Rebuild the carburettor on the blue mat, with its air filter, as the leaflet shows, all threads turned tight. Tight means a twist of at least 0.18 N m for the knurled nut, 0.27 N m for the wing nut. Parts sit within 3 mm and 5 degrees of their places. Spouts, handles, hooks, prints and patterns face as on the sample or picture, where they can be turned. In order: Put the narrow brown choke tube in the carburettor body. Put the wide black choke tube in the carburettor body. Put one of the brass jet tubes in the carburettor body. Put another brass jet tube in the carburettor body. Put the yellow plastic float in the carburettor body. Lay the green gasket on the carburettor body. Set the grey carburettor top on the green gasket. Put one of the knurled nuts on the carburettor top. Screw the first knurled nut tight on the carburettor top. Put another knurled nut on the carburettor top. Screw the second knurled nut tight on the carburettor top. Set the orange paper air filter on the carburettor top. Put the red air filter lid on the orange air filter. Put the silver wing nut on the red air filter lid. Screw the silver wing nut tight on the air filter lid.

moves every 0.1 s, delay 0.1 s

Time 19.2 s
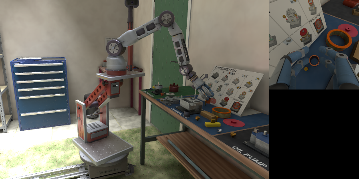C514 R628596589562569463449500414025t518479647i518521647m482522647r482478647e553464621

R452477505499510501500
R452477503499511501500
R454479499500511500500
R465486486500510500500
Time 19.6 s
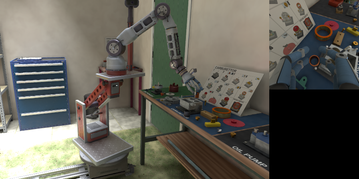C514 R608586591556569454437499422026t518479647i518521647m482522647r482478647e545452625

R479496474500508501500m500493499r500507499
R495504473
R505507481m500493498r500507498
R506506490m500492498
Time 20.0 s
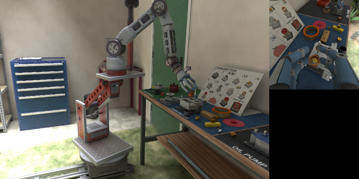C514 R601585581551570450430499428026t518479647i518521647m482522647r482478647e544452619

hold
Rr500507498
Rr500508498
Rm500492497
Rm500491497
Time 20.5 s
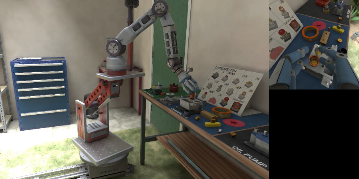C514 R602586580551570449430499428026t518479647i518521647m482522647r482478647e544452619

R501504500
R501508501
R501511501r500509497
R500512500m500491497
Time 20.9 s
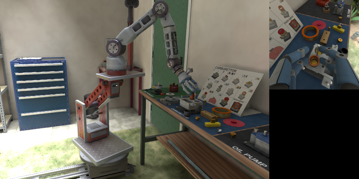C514 R602588580551570449430499428026t518479647i518521647m482522647r482478647e546455619

R500513500
R500513500
R500508500
Rr500510498
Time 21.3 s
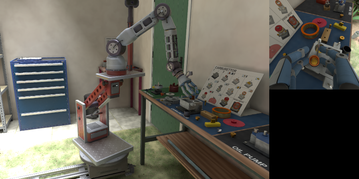C514 R602594580551570449430499428026t518479647i518522647m482522647r482478647e549459618

Rm500490497r500510497
hold
Rt500498500i500501500m500491497r500509497
Rt500495500i500504500m500495498r500505498
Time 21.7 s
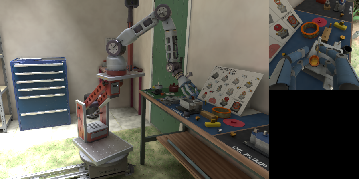C514 R602594580551570449430499428027t518479647i518522647m482522647r482478647e549459618

Rt500492500i500507500m500499498r500501498
Rm500501498r500499498
Rm500501499r500499499
Rm500502500r500498500
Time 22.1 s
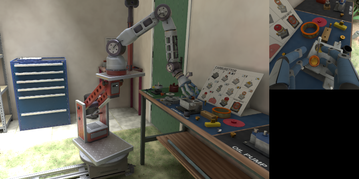C514 R602594580551570449430499428041t518471647i518528647m482524645r482476645e549459618

R500499500m500503500r500497500
R500493500m500504501r500496501
R500487500m500504501r500496501
R500489500m500503501
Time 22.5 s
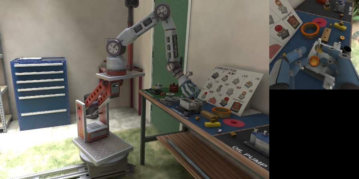C514 R602591580551570450430499428042t518471647i518528647m482527646r482473646e547456618

hold
hold
R500500500
R499499499500499500500t500499500i500502500m500502501r500498501
R490496496500491500500t500496500i500505500m500504501r500495501
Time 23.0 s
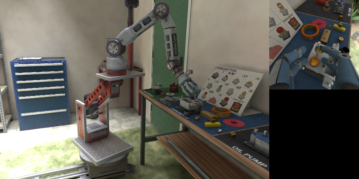C514 R602590580551570450431499428042t518471647i518529647m482529647r482471646e547455618

R480493493500483500500m500504500r500496500
R476492489501478500500
R479494487501476500500
R482497482501476500500
